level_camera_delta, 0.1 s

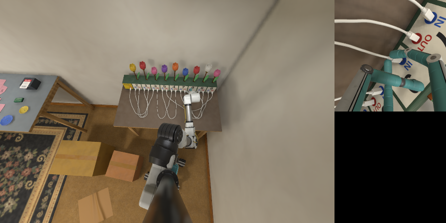R 241 1099 699, 3 77 64, 4 -64 77, 34, tips 0 53 154, 10 -1 197, -7 -1 197. Base. Head -72 66. Camera 1991, 0 91 40, 100 0 0

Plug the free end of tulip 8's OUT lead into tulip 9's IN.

R501498512500499500486t500500500i491502498m509501497
